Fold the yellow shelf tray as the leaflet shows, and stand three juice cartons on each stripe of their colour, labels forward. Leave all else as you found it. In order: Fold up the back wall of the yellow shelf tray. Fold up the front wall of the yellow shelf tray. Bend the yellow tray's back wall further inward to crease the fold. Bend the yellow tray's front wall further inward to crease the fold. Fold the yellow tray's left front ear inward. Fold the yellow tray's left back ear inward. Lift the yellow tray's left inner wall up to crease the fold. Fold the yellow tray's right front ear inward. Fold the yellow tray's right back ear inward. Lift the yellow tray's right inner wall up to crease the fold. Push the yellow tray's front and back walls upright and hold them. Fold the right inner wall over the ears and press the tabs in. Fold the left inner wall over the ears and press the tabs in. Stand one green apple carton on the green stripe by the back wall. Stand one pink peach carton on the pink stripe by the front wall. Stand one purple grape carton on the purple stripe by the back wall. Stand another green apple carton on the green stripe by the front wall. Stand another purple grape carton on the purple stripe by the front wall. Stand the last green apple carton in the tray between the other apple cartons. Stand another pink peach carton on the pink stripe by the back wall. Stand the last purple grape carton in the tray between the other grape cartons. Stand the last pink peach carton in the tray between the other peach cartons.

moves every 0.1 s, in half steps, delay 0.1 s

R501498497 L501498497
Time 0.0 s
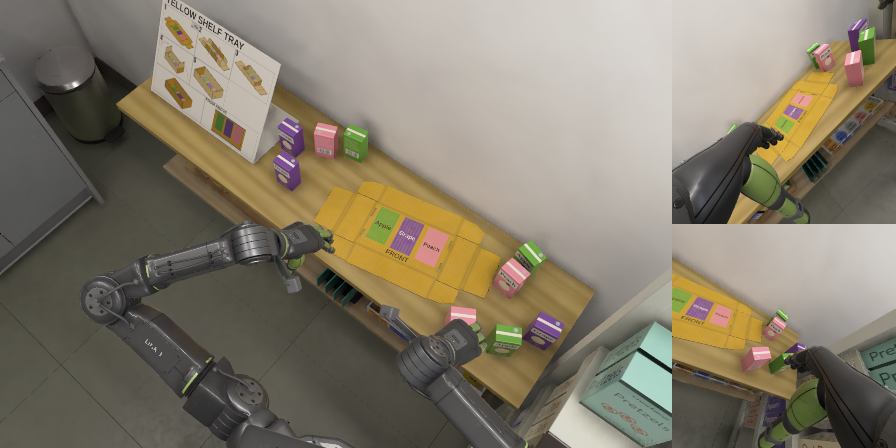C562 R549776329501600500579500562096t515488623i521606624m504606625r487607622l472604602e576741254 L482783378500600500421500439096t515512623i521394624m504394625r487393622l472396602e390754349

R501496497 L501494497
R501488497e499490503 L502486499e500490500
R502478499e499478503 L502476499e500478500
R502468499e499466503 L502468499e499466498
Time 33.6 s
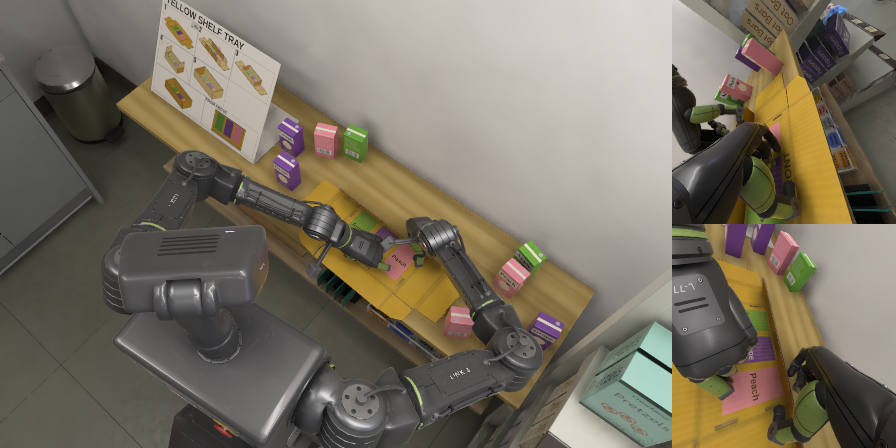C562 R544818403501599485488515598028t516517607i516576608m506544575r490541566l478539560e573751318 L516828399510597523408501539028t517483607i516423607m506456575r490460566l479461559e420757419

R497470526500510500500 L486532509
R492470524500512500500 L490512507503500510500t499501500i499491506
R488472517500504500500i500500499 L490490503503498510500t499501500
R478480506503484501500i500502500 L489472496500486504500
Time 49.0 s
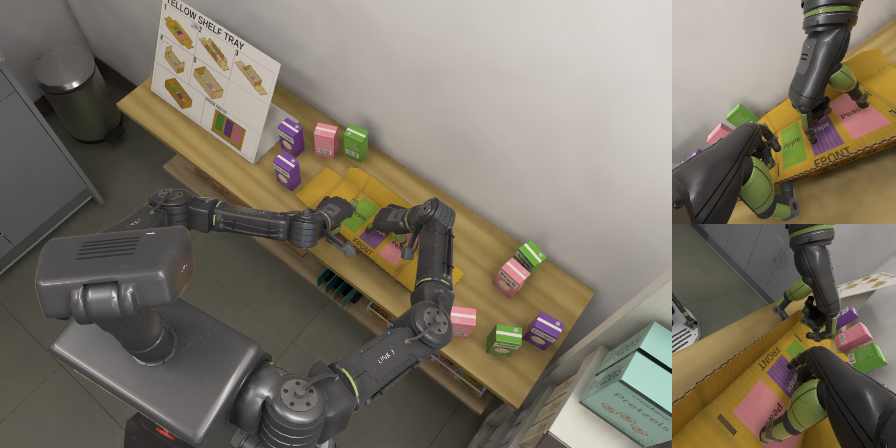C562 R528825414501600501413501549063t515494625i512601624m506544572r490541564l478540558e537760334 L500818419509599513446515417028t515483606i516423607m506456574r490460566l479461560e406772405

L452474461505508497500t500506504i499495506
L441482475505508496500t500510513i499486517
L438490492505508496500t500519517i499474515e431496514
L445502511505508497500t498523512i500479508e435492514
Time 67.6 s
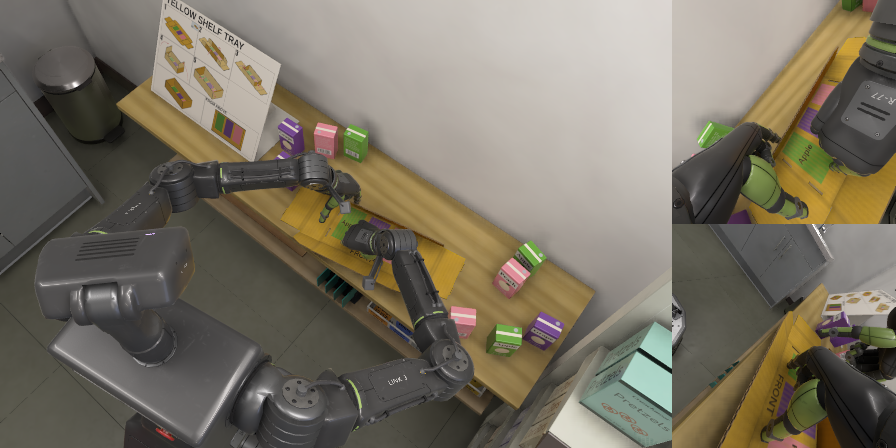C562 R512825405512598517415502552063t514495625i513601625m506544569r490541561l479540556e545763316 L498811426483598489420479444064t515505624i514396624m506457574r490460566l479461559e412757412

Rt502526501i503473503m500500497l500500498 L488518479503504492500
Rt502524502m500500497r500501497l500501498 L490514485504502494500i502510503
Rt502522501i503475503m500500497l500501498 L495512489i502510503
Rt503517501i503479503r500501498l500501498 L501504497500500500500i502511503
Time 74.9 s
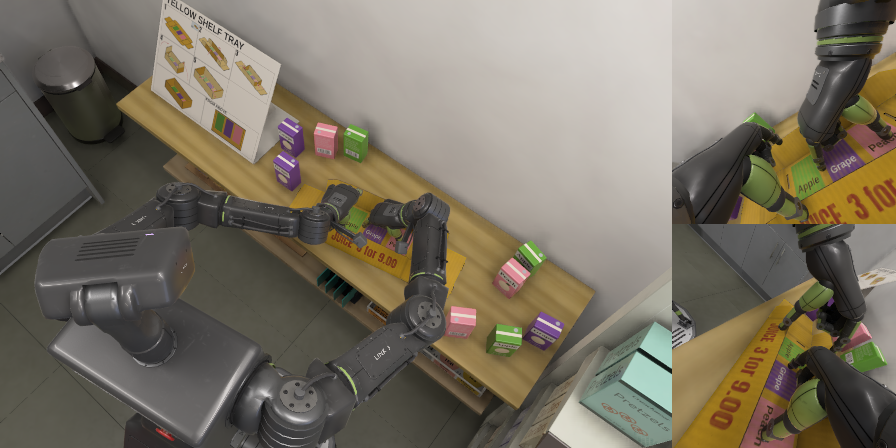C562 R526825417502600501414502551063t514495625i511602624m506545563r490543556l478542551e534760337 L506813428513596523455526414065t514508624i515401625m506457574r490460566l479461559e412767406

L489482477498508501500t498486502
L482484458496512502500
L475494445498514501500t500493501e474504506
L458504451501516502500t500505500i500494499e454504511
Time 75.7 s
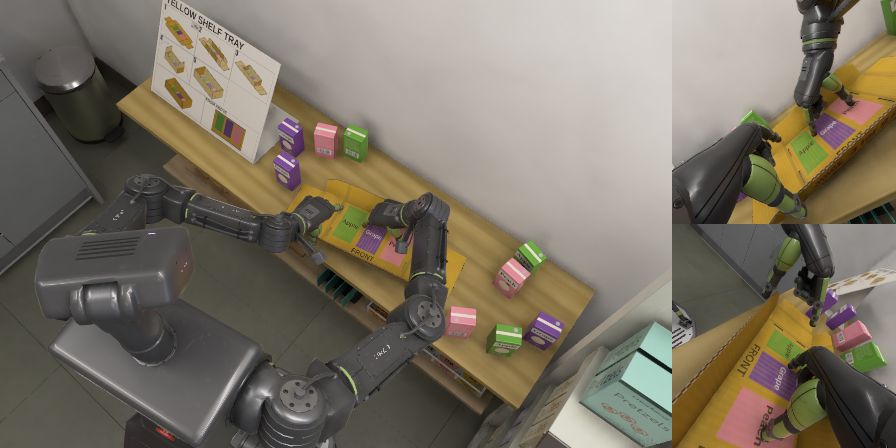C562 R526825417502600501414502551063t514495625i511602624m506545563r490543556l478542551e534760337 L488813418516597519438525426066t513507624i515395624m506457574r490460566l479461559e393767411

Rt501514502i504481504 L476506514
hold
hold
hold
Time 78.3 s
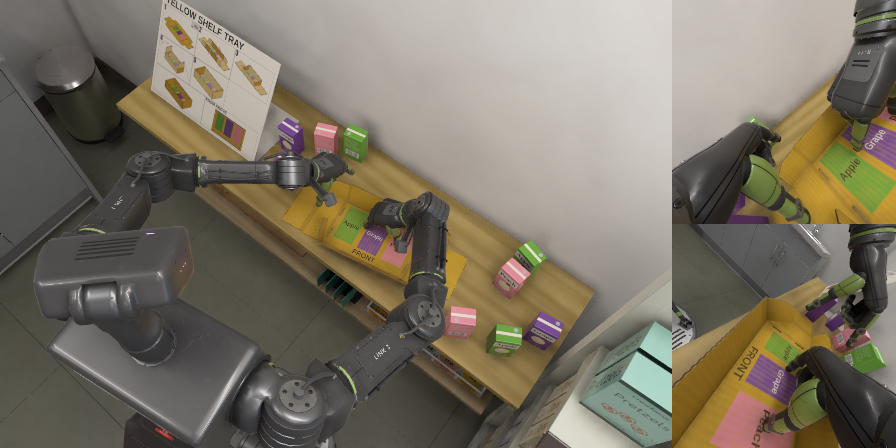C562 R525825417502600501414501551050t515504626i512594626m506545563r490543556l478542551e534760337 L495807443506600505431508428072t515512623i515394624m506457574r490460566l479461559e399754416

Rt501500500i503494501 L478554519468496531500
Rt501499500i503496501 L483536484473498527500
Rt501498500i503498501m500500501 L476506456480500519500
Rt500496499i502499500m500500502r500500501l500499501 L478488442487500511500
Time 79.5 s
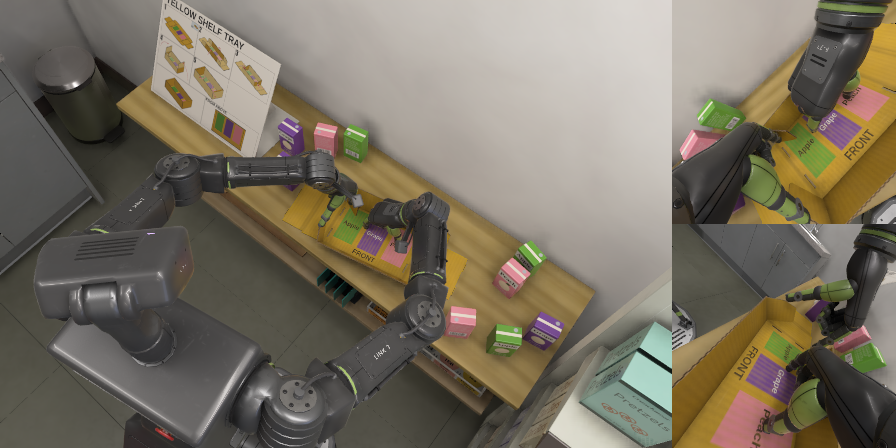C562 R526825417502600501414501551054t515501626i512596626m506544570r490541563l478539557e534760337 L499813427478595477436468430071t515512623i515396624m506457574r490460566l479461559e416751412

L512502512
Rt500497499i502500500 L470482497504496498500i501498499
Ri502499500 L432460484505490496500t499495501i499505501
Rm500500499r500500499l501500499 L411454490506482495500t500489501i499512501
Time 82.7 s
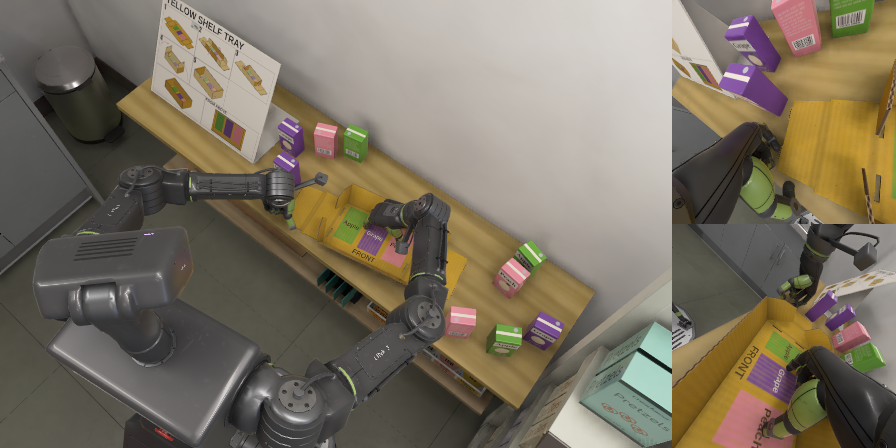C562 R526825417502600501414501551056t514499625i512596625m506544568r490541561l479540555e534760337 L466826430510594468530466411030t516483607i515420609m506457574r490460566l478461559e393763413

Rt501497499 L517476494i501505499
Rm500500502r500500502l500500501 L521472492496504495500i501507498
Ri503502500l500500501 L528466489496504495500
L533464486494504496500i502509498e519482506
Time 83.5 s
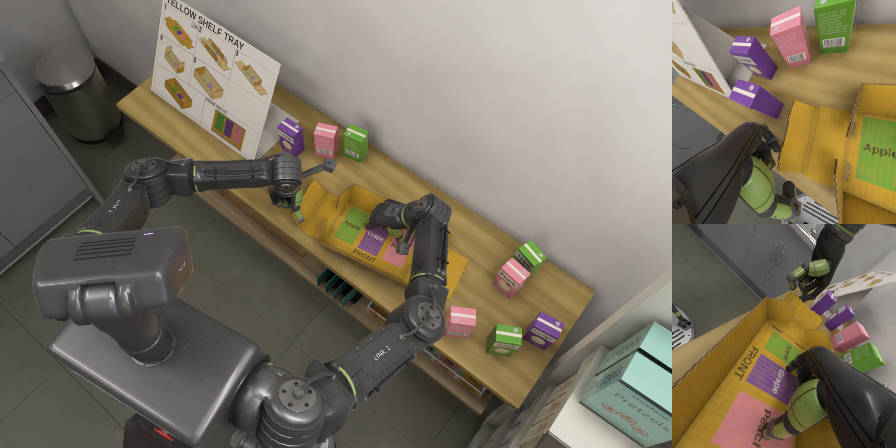C562 R526825417501600502414500551057t514498625i512595626m506544572r490540564l478539558e534760337 L473814426513591462529459413028t516483607i517425606m506457574r490460566l478461559e397758415

Rr500500501l501500501 L515486490
L495488503500502500500i500500501
L456506524503502501500i500499501
L426528540505502502500i500498500
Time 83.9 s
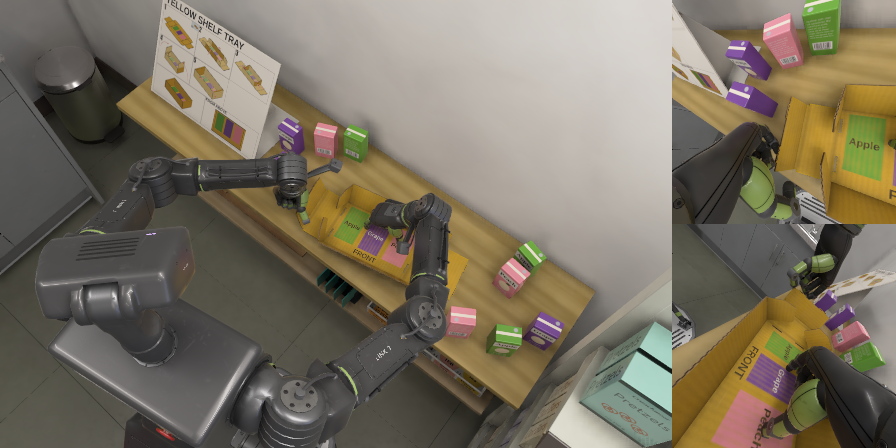C562 R526825417501600501414501551056t515499625i512596626m506544572r490540565l479539559e534760337 L475812425513591461528459413027t516483607i517427607m506457574r490460566l478461559e400757415

L438560533507500501500i500498500
L474580515505500502500i500497500e484524490
L514556502i499497500
L542514500
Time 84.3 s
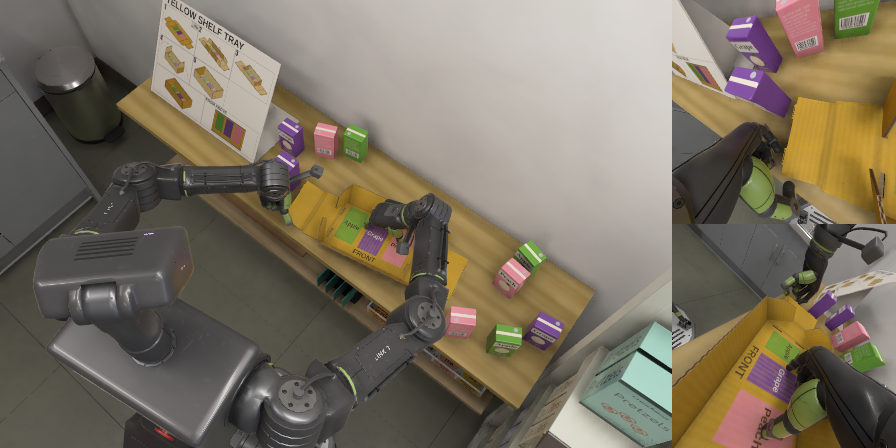C562 R526825417501600501414500551058t515497625i512597626m506544572r490540565l479539559e534760337 L465825431511593464528462412028t516483607i517424607m506457574r490460566l478461559e390761415

L542484504
L528468507501502497500
L521464501504508489500
L517468494506518479500
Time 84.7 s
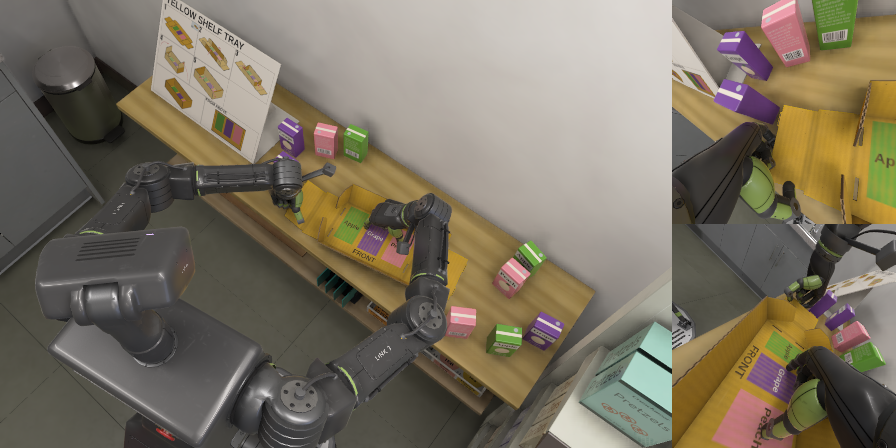C562 R526825417501600501414500551058t515497625i512597626m506544572r490540565l479539559e534760337 L472821431512593465526463411029t516483607i516422608m506457574r490460566l478461559e397760414

L509486487508534471500i500501500
L502504481510546466500
L503518479507542468500m500500501
L505528478501530475500
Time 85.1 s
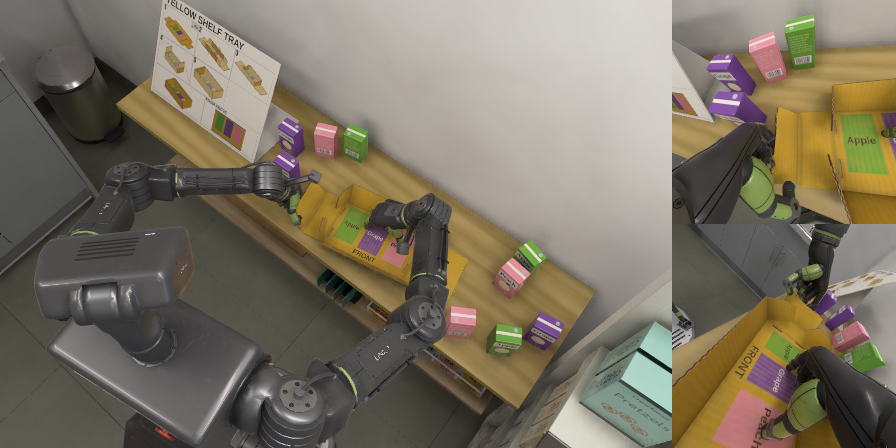C562 R526825417501600501414500551058t515497625i512597626m506544572r490540565l479539559e534760337 L474819429523591467495467406030t516483607i516421608m506457573r490460566l478461559e386761415

L512540474498520487500i501503500m500499503e484516490
L517546476500512500500m500499504e510514493
L516522492505508511500m500499503
L509502496510508520500i500499500
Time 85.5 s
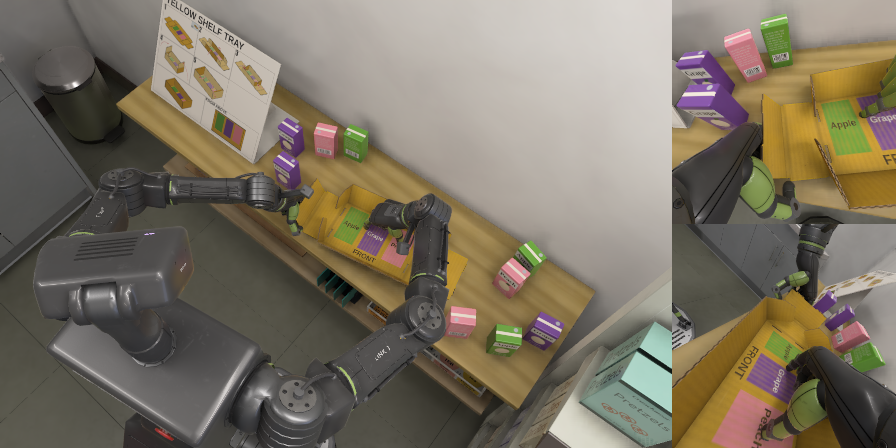C562 R526825417501600502414500551059t514497625i512596626m506544572r490540565l479539559e534760337 L476825425525590464480469407029t516483607i516423608m506456574r490460566l478461559e382764413

L511482495514510529500
L516470492519512535500m500501499
L522464489522516536500
L525462488522522532500i500501500
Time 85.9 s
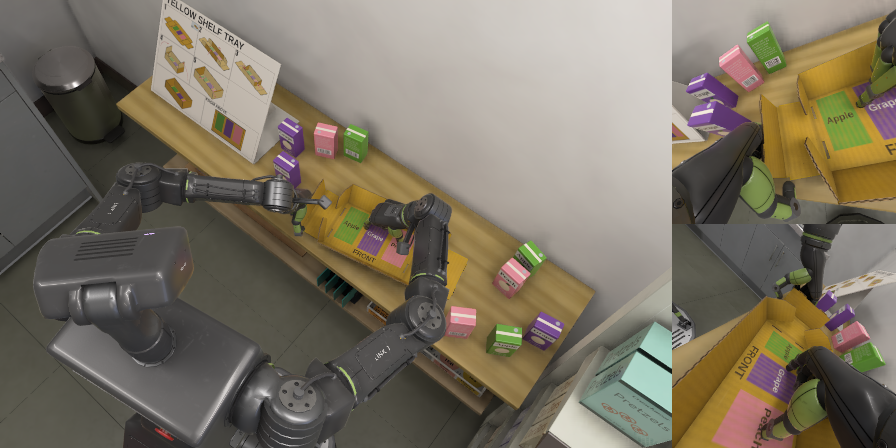C562 R526825417501600502414500551058t514497625i512597626m506544572r490540565l479539559e534760337 L477822424502597475479476405030t516483607i516422608m506456576r490460566l478461559e392761414

L529464486521528521500m500500499
L532470484519534511500i500501500e531472505
L535476485515544499500e511476508
L534482488509550491500e491484509
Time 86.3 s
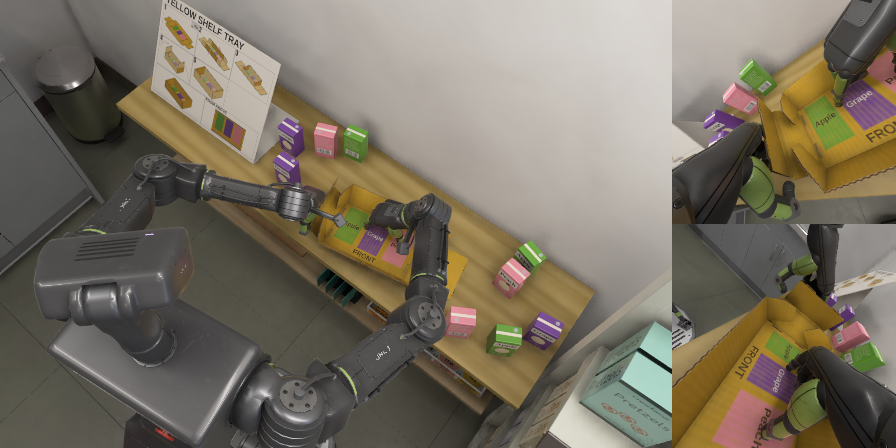C562 R526825417501600501414500551058t514497625i512597626m506544572r490540565l479539559e534760337 L482814422487599492461488409028t516483607i516424607m506456574r490460566l478461559e402755415

L533486490498552487500
L530490494491548486500
L519494497494530492500i500499500
Li500498500
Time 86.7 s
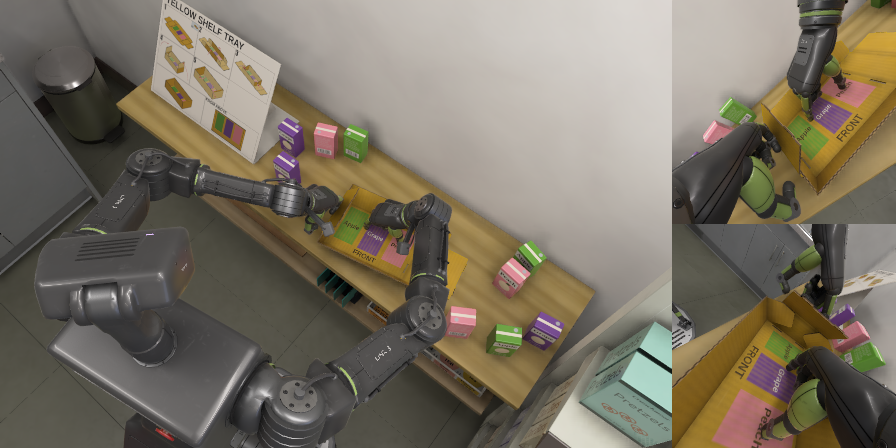C562 R526825417501600501414500551058t515497625i512597626m506544572r490540565l479539559e534760337 L489812419494600495430492429028t516483607i516424607m506456574r490460566l478461559e399753417

hold
hold
L490482512498504501500
L478462519498506501500
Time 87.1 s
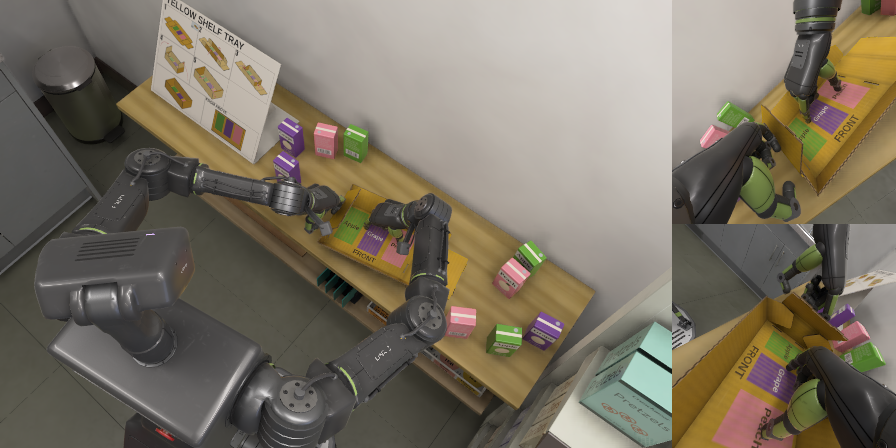C562 R526825417501600501414500551058t515497625i512597626m506544572r490540565l479539559e534760337 L489811419494600495429492430029t516483607i516422607m506456574r490460566l478461559e398753417

L480450519500508500500
L491450509500512500500
L511454499500516500500e502470508
R498536487 L529464490500518500500e520476504
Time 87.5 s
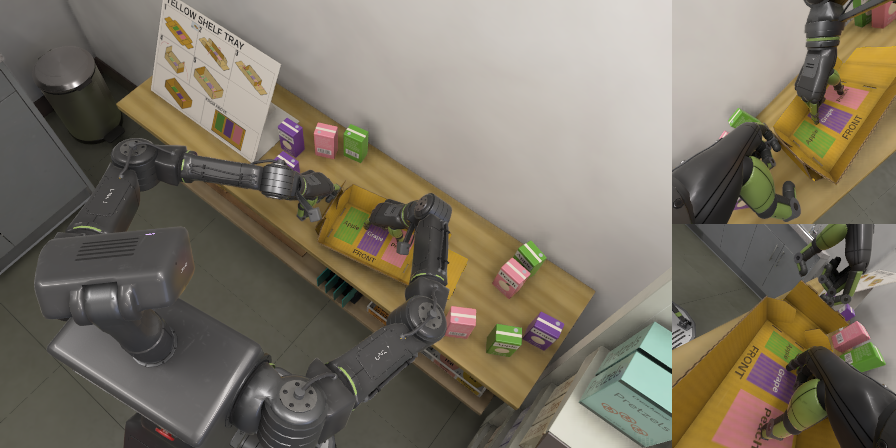C562 R526825417501600501414500551058t515497625i512597626m506544572r490540565l479539559e534760337 L486800422494600495423492436029t516483607i516422607m506456574r490460566l478461559e393747420

R497514495493502495500t501496499i503503500m500500501 L539482488500524500500i500501500e529486499
R502488499493506495500t501493499i503506499r500500501l500500501e510484502 L542498491498528501500
R516456488496516495500t500491498i502507498m500500502 L540504491500530500500
R532428469499526498500 L537504489501530497500
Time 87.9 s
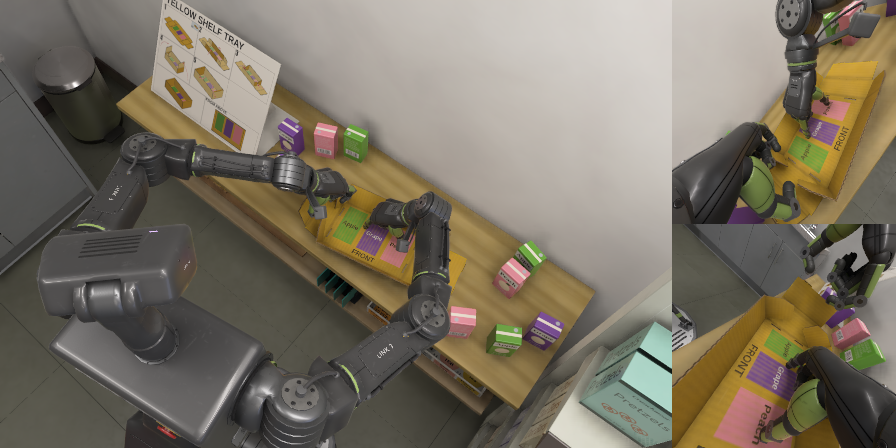C562 R527823417502600498416503554065t515492624i515601625m506544573r490540565l479539559e535759336 L495798421493600496413491452029t516483607i516423607m506456574r490460566l478461559e399744420

R543424446503534501500i500503499 L535504485501530497500
R549430436506540504500 L534506488500530500500t499504504i499495506
R542450440507546505500 L534514492500530500500t500509512i499486517
R529468450509552505500 L530522494501530497500t498515516i499485516
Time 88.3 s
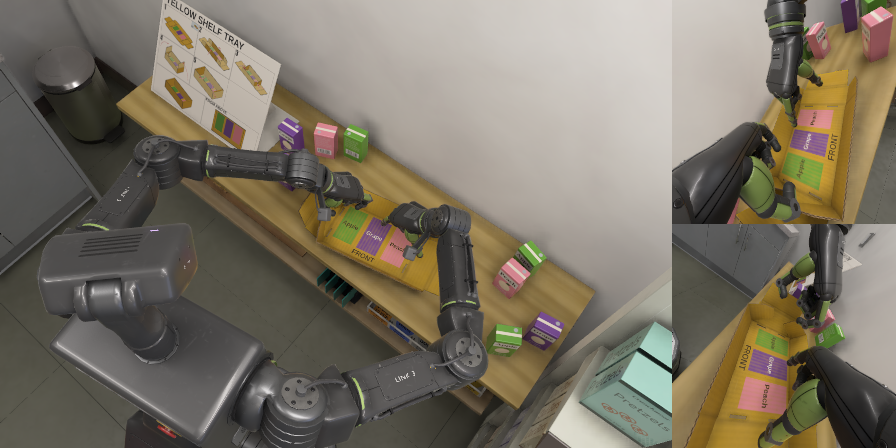C562 R537808405501600501434499575072t515488623i515606624m506544574r490541566l479539560e549754317 L503799418492600498404492474033t516485609i515419612m506456574r490460566l478461559e405744418

R517482456513556505500e529482408 L525528497501530497500t498513512
R509486460515558504500e520482414 L520534499501530497500t501507506i501497503
R506492462513556505500 L517540498500530496500t502503502i500499501
R505494464513556505500 L515542499500528496500t501501500
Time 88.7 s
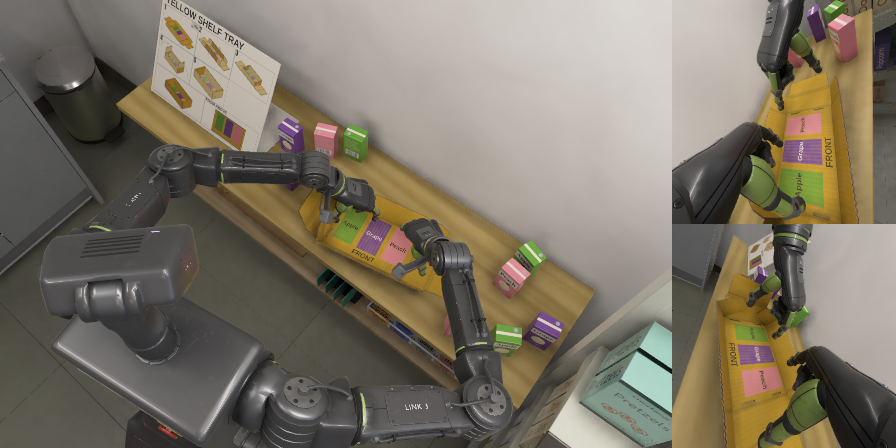C562 R541805396500599511471489595072t515488623i515606624m506544574r490541566l479539560e555750296 L509807418494600499400493496054t515500624i515406626m506456574r490460566l478461559e412748415

R504498467515556504500 L509540500500524496500t499501500
R503496470515554504500 L506532499501520497500
R502496472512548503500 L504524500501516497500
R504496480510536502500 L502514499501510497500
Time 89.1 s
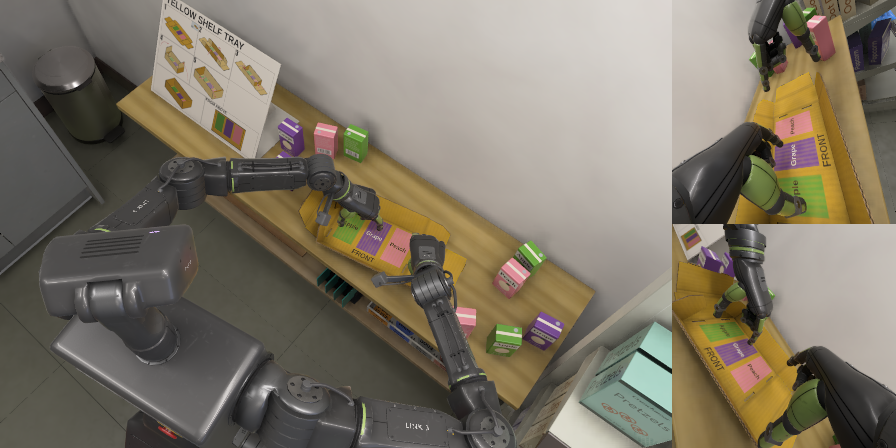C562 R542804389504598521511478597072t515488623i515606624m506544574r490541566l479539560e555751283 L512815418496600500401496514055t515501624i515406626m506456574r490460566l478461559e416753411

R502498490505520502500 L500506500
R498498496
hold
hold
hold
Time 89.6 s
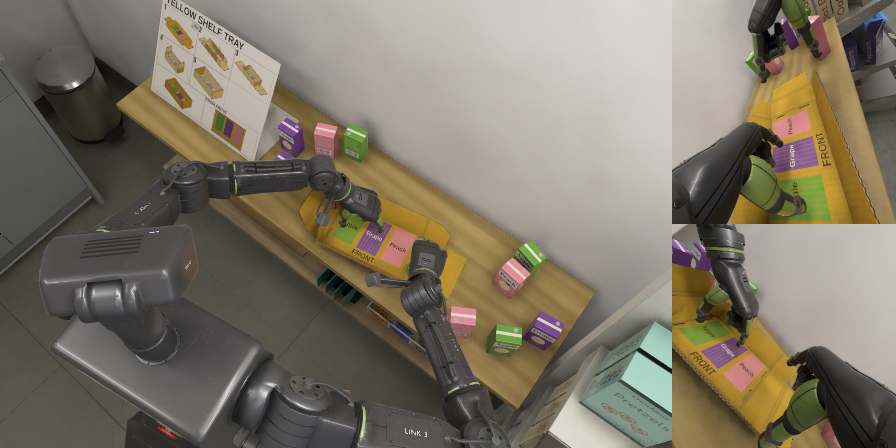C562 R543804388505597524524475594072t515488623i515606624m506544574r490541566l479539560e554754279 L513817418497600500401497517055t515501624i515406626m506456574r490460566l478461559e417755410

hold
hold
L494496496
hold
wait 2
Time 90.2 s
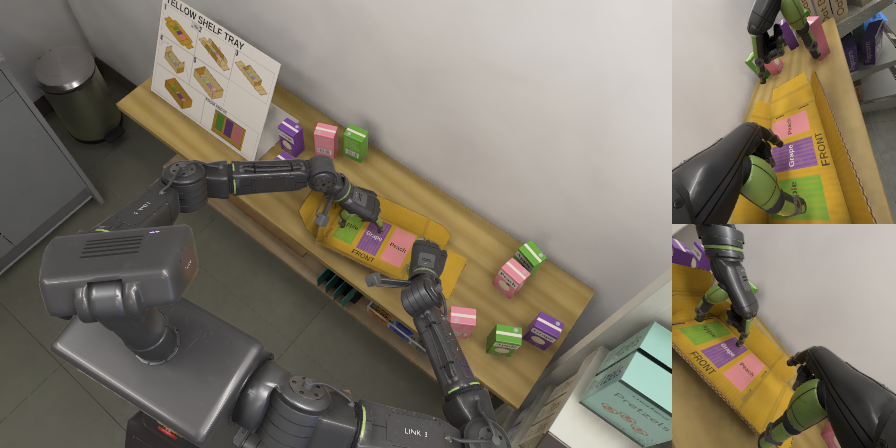C562 R543804388506597524523476594072t515488623i515606624m506544574r490541566l479539560e554754279 L512816417497600500401497517055t515501624i515406626m506456574r490460566l478461559e417755410

L497496499
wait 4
R498504501 L496512495500502500500
R498512501 L496526491
R498522501 L495536489500502500500
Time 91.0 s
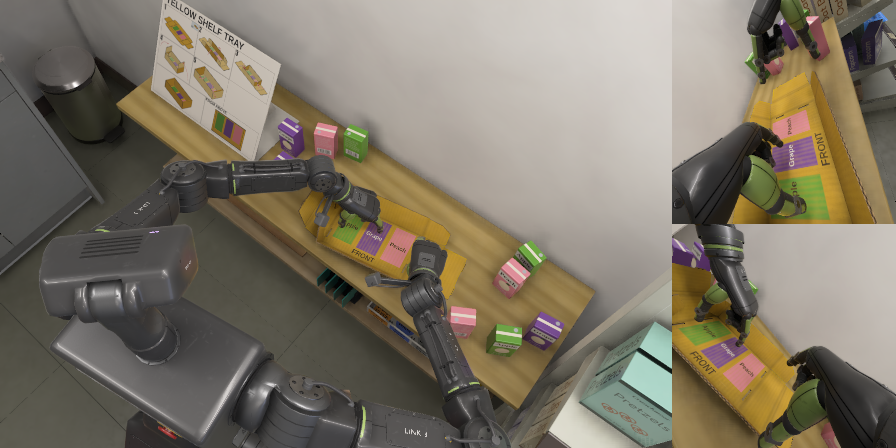C562 R543804388506597524523475594072t515488623i515606624m506544574r490541566l479539560e554754280 L512817417497600500402497517055t515501624i515406626m506456574r490460566l478461559e417755410

R496532502 L494540487e506514490
R496540502 L491534491
R501540506 L489526496
R516528532497498499500 L485532496i501501500
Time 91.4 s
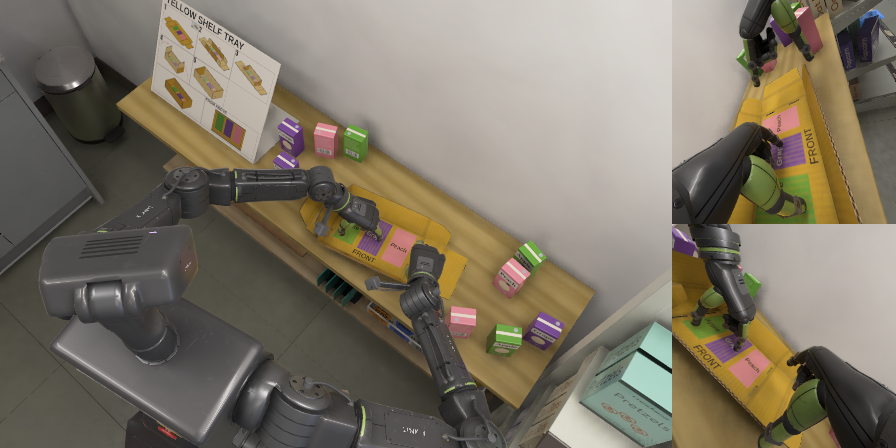C562 R543811388505597524523475594072t515488623i515606624m506544574r490541566l479539560e552757281 L512824415498600500402498518055t515501624i514405625m506456574r490460566l478461559e417758409

R528510562496494500500 L485536496
R520494577496490502500 Li503503501
R498490579498488501500 L488536499i503504501
R470492570500490500500
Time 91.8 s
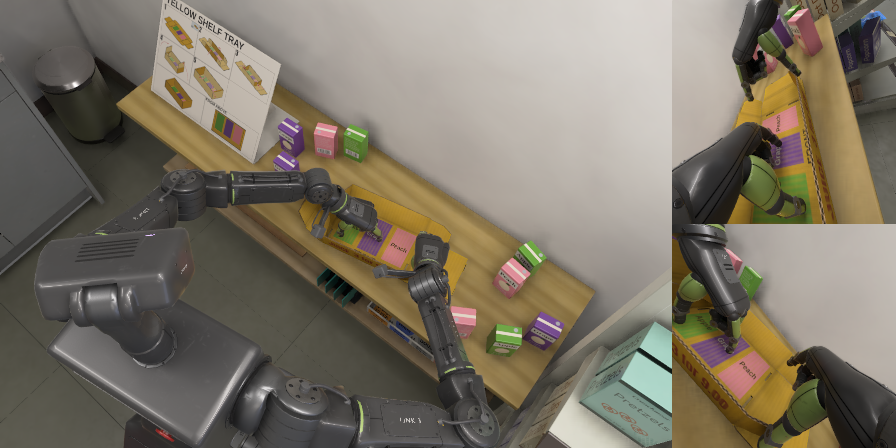C562 R547814399504598522519478596074t514486622i515606624m506544574r490540566l479539560e552759291 L512824415500600501402500518056t514501624i513404625m506456574r490460566l478461559e416759409

R447494555500494500500t501503501 Lt501499500i504504501
R433504526499504498500
R431512500499514498500t502503501e478534511 Lt500498500
R453510490502514499500 Lt500497500i503504501
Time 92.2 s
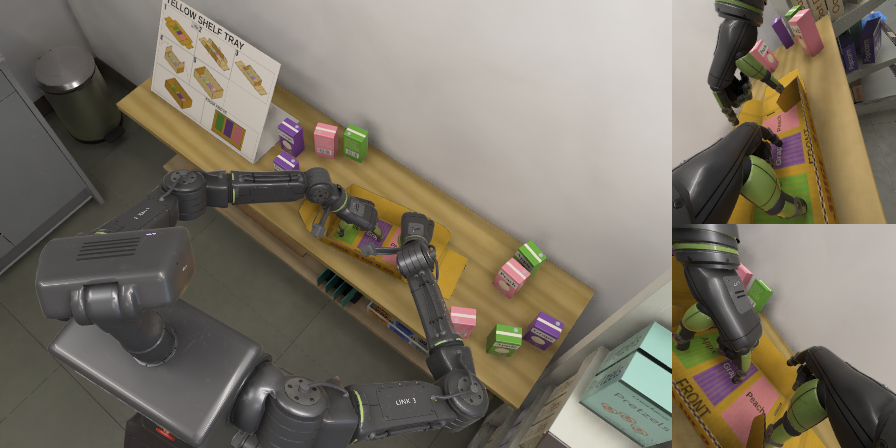C562 R537814410504598521516479596072t514488623i515606624m506544574r490541566l479539560e549764303 L512824415501600500402501518057t516502624i515404625m506456574r490460566l478461559e416759409

R486502494500506500500 Li503505502
R525476510492496502500 Lt499497501
R559452525488488503500t502499500 Lt499497501i503506502
R582458518487492504500t500498500
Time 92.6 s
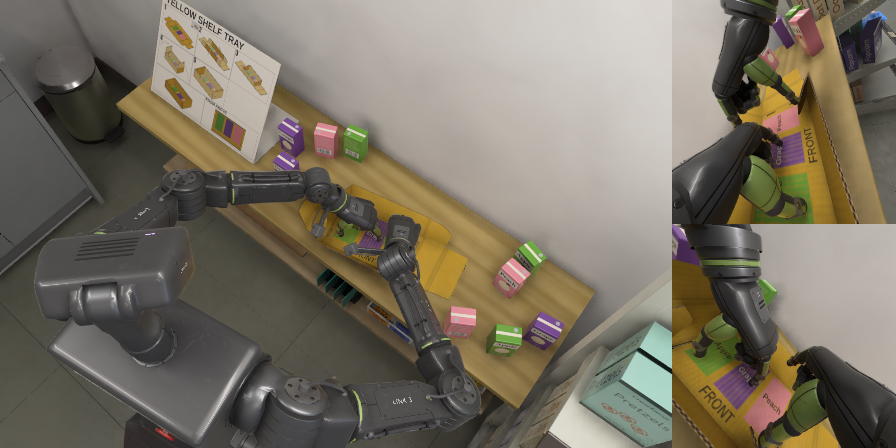C562 R533813410504598519520481596070t515490624i515606624m506544574r490540566l479539560e548765304 L512824415501600500402501517056t516502624i515404625m506456574r490460566l478461559e416759408

R595478503486502503500 Li503506501
R598494492486508503500 Lt499496501i503507501
R594506487484510503500
R564532491471508505500
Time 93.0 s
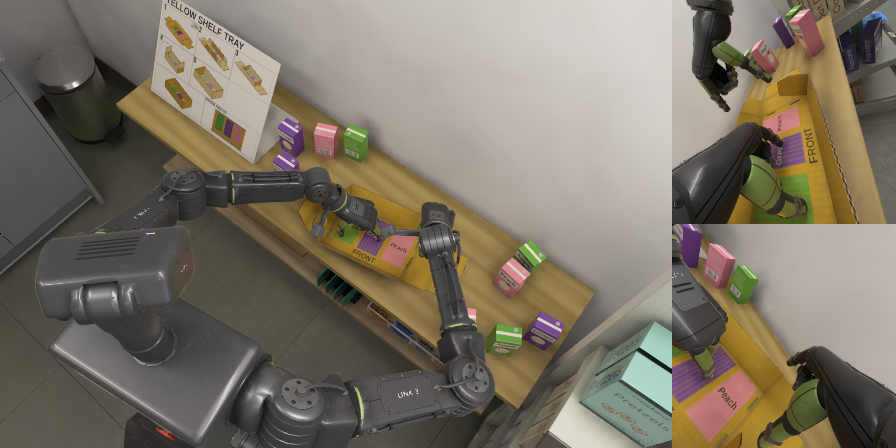C562 R553808411502600509520491598072t516488623i515606624m506544574r490541566l479539560e552755308 L512824415501600500402501517057t516502624i515405625m506456574r490460566l478461559e416759408

R525554492458504509500
R493536477462502509500 Li501506501
R476504456474502506500 Lt500492501i501510501m500500498r500500498l501500499
R466488448483500502500e515484472 L484536494t500487501i501514501m500500497r500500497l501500497
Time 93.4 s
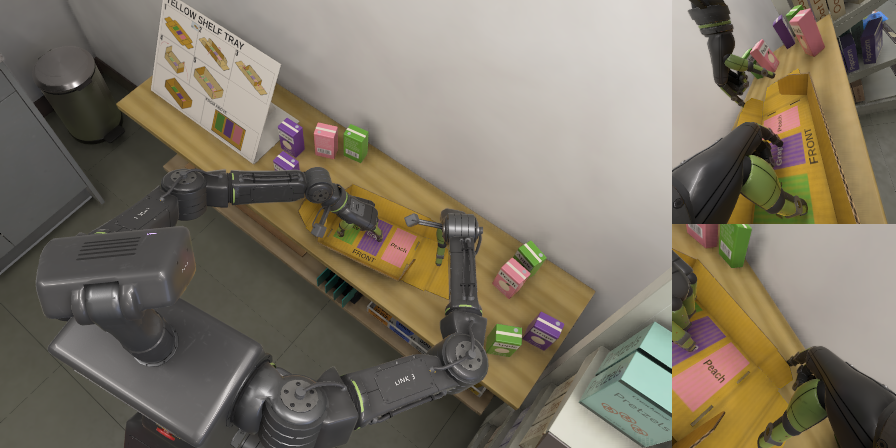C562 R561816406495599484523517596072t515488623i515606623m506544574r490541566l479539560e549754317 L512824415501600500402501517057t516503625i515405625m506456574r490460566l478461559e416759408

R455490453487500502500 Li501513501m500500497
R442492473490500503500i501496502 Lt500488501m500500497r500500497l501500497
R432492493492500502500 Lt501490501i502511502m500500497r500500497l501500498
R435496516494498501500i502497501 Lt501493501i502508502m500500497l500500498
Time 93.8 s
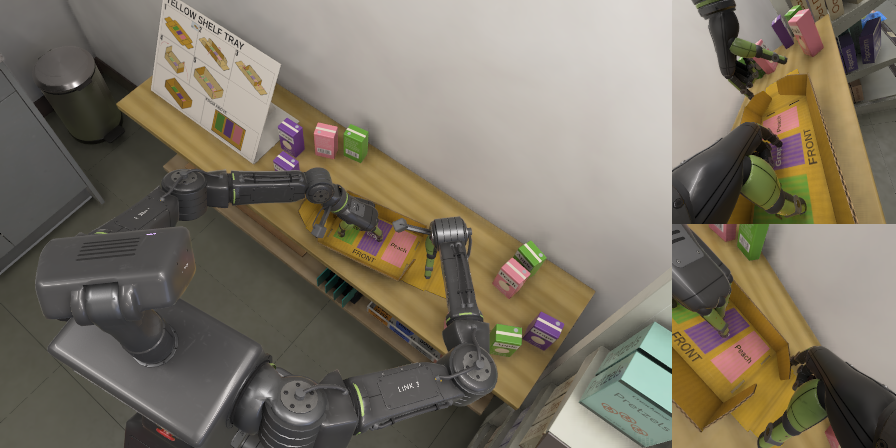C562 R552813397493597475524526594072t515488623i514606623m506544574r490541566l479539560e552752311 L512824415500600500402500518055t515501625i513406625m506456571r490460563l479461556e417759408

R444500536495498503500 Lt501495500i502506501m500500497r500500497l500500498
R461506552493500504500 Lt500496500i502505501m500500497r500499498l500499499
R477510558494500501500i502504499 Lt500494500i502508501l500499499
R490510543i501507498 Lt500495500i502507501
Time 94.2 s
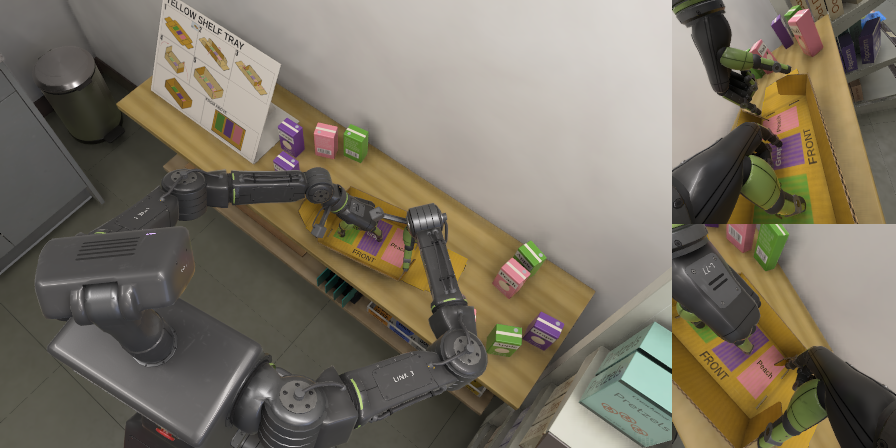C562 R540813403492595470523531592068t515488623i515599626m506544574r490541566l479539560e548753320 L512824415500600500402500518054t515500624i513405625m506456567r490460559l479460554e417759408

R501502515i501508498 Lt500496500i502506501
R513480471502504499500i500506498 Lt500497500i502505501m500500501r499500501l500500501
R524458435506510499500t500510501i499496501 Lt500498501i502504501m500500503r499500502l500500502
R540454423510518497500t500516500i499489501e547476406 Lt500499501
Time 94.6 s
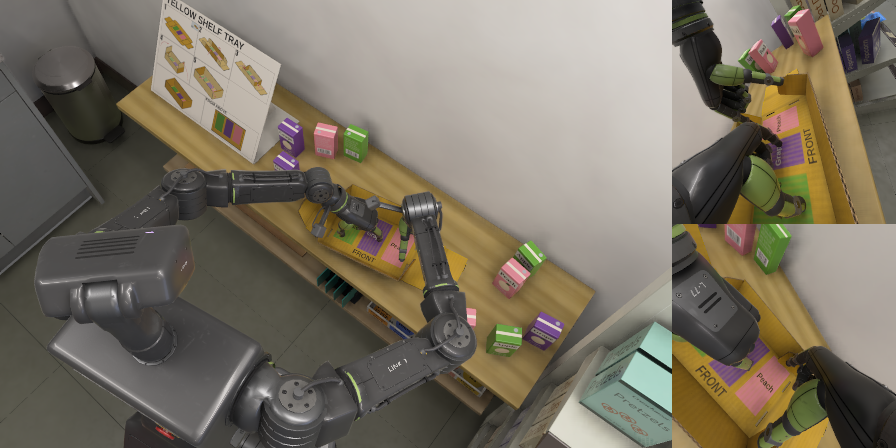C562 R539813406492595469524532592072t515488623i517605624m506544574r490541566l479539560e546753323 L512824415500600500402500518054t515500624i514404625m506456566r490459559l479460554e417759408

R553460427510526497500t500515498i499489501e539474412 Lm500500503r500500502l501501502
R555480444505538497500t499511493i499488495 Li501503501m500500503r500500502l501501502
R549500463504550498500t500511487i499488489 Lr500500502
R541510474502554499500t501510485i501486483 Lt501500500r500500502
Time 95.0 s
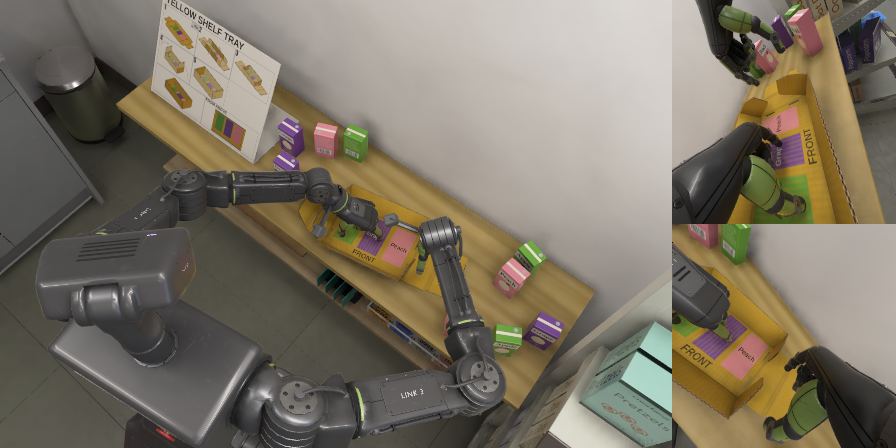C562 R550805391489597478543525587047t515506621i515592624m506544574r490541566l479539560e555749305 L512824415500600501402500518054t515500625i513405625m506456570r490459562l479460556e417759408

R536516478501554497500t500505491i501492489 Li502502501m500500501l500500501
R535516481501554497500t500503495i501497493
R535518481499554498500t500502499i500500501 Lm500500501l500500501
R534524479500556500500t500508498i500494499m500500497r500500498l500500498
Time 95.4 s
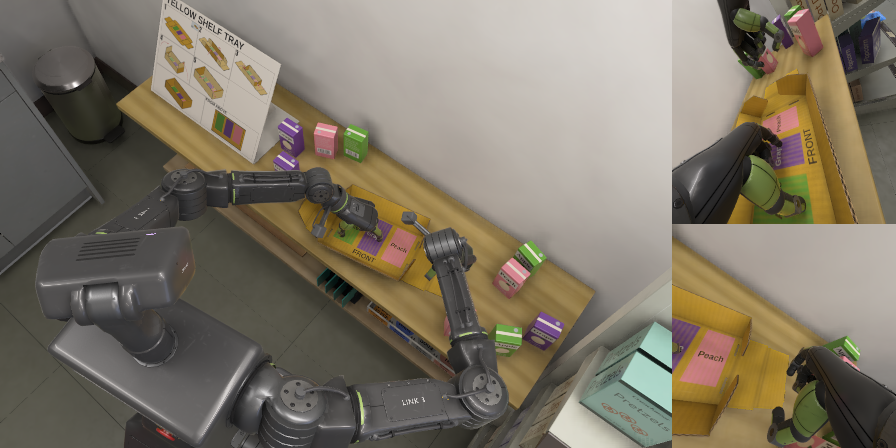C562 R558808386482597485574523563031t516515608i516578609m506544574r490541566l479539560e555750301 L512824415500600500402500518054t515500624i513405625m506457572r490459564l479461558e417759408

R531536481499554503500t500502500i500498499m500500499r499500500l500500499 Lr500500501
R522558487496538506500t500506498i501494496m500500498r500500498l500500498e492516511
R513576494496522511500t500496500i500503499m500500502r500500501l500500501
R504568498497510508500
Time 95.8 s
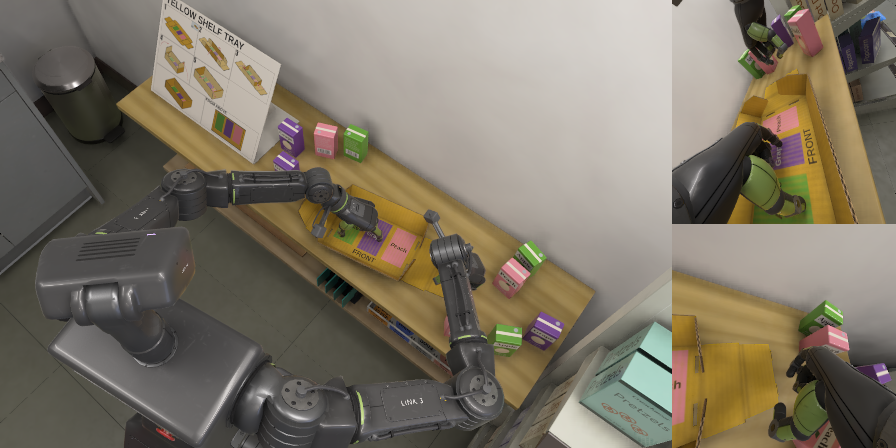C562 R565817382476597492591526531024t516520607i516574607m506544573r490540565l479539558e553753302 L512824415500600500402500518054t515499624i513405625m506456572r490459565l479461558e417759408

R498546501
R490524507500500500500
R482510509
R477506511
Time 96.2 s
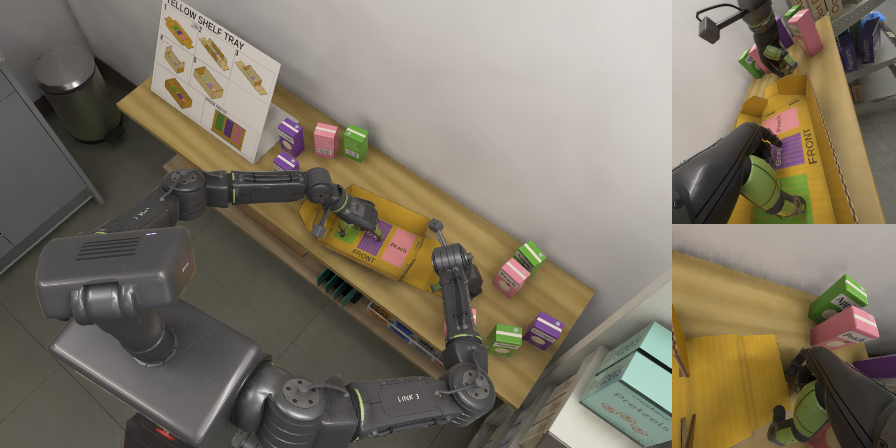C562 R565828382472596492592529526029t516516607i516577607m506544575r490540566l479539559e551758304 L512824415500600500402500518054t515500624i513405625m506456572r490459565l479461558e416759408

R478504511
R480504510
R483506511i500497501
hold
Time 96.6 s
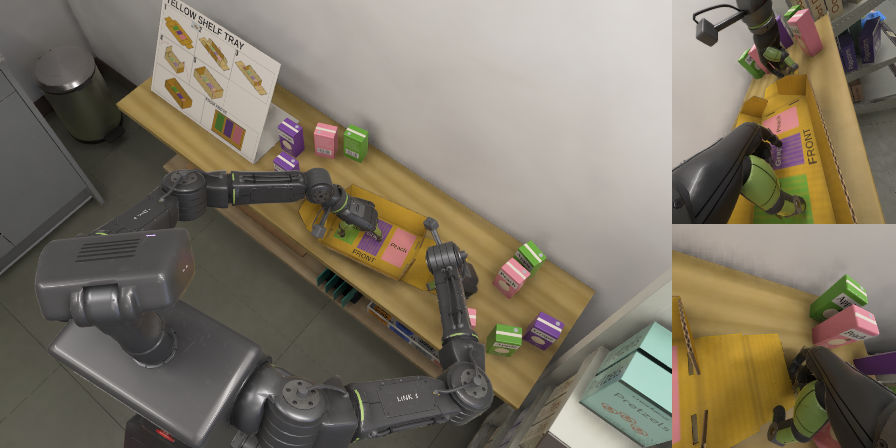C562 R563827383473596493593528525031t516516607i516581607m506544575r490540566l479539559e551758305 L512824415500600501402500518054t515500624i513405625m506456572r490459565l479461558e416759408

Ri501495501
R488506508i501494501
R492506506498496505500
R494504505497496508500i501493501
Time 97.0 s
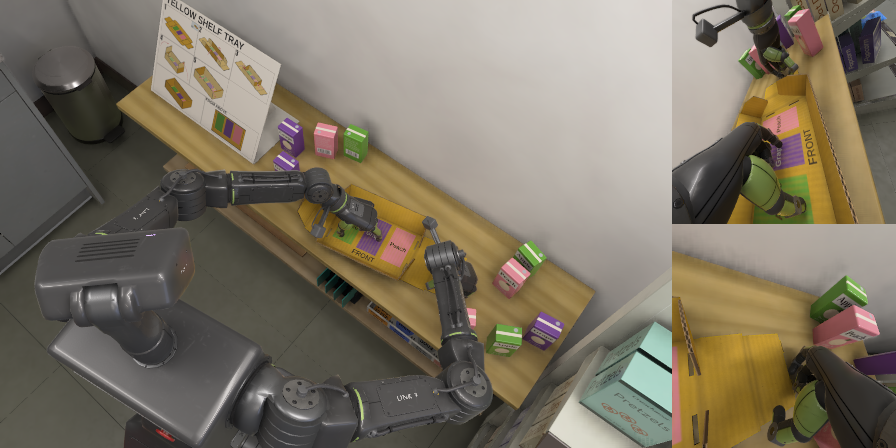C562 R562827383473596493593528525031t516516607i515581608m506544575r490540566l479539559e551758305 L512824415500600501402500518054t515500624i513406625m506456572r490459565l479461558e416759409

R493498504498496510500
R491494504499496512500i501494500
R489490505496498511500i501493499
R486484507496498511500i501492498
